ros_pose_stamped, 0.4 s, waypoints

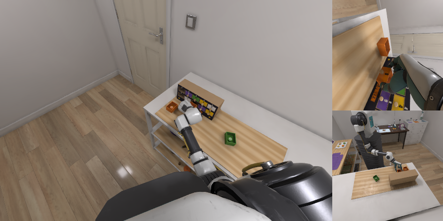R 531 -334 72, 34 -62 -71, 87 49 -1, 30, tips 15 16 124, 15 77 125, 7 45 63, -10 42 56, -22 41 51. Base. Camera 64 -27 745, 59 -19 -78, -31 -95 0
pose: {position: {x: 0.5312, y: -0.3340, z: 0.0723}, orientation: {x: 0.468, y: 0.798, z: -0.195, w: 0.326}}
gripper: {position: 0.0302}
thumb: {thumb_x: 0.0152, thumb_y: 0.0155, thumb_z: 0.1245}
index: {index_x: 0.0149, index_y: 0.0765, index_z: 0.1254}
middle: {middle_x: 0.0066, middle_y: 0.0449, middle_z: 0.0631}
ring: {ring_x: -0.0103, ring_y: 0.0419, ring_z: 0.0561}
little: {little_x: -0.0216, little_y: 0.0412, little_z: 0.0513}
base: {forward: 0.0000, left: 0.0000, turn_left: 0.000}

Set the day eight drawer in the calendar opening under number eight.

pose: {position: {x: 0.5368, y: -0.3348, z: 0.0733}, orientation: {x: 0.468, y: 0.801, z: -0.193, w: 0.320}}
gripper: {position: 0.0155}
thumb: {thumb_x: 0.0160, thumb_y: 0.0310, thumb_z: 0.1223}
index: {index_x: 0.0163, index_y: 0.0619, index_z: 0.1231}
middle: {middle_x: 0.0066, middle_y: 0.0444, middle_z: 0.0631}
ring: {ring_x: -0.0101, ring_y: 0.0418, ring_z: 0.0563}
little: {little_x: -0.0211, little_y: 0.0410, little_z: 0.0518}
base: {forward: -0.0003, left: -0.0006, turn_left: 0.000}
